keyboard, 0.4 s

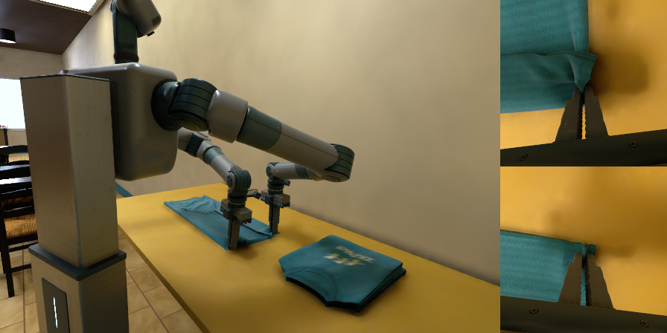R 116 476 1089, 0 100 0, 64 0 -77, 7. L -51 478 940, -8 99 9, 64 12 -76, 5. Base. Camera 1293, 1 18 98, 100 -3 0

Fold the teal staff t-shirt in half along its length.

R> d1 r8 x2 L> r8 x5
